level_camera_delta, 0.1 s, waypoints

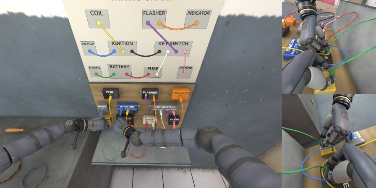R -142 625 454, -14 73 67, -86 -43 29, 1, tips 11 34 125, 18 54 127, 6 45 63, -10 43 56, -22 41 51. L -232 626 455, 14 78 61, -99 17 2, 1, tips 15 -36 124, 16 -59 125, 7 -44 65, -10 -42 58, -22 -41 53. Base. Head 0 39. Camera 742, 0 62 78, 100 0 0

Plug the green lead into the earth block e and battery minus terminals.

R499500504500499500499t505513497i500488496m500500501r500500500l501499501 L499500505501500499499t501494499i501506498m500500499r500500500l501500499 B500500500
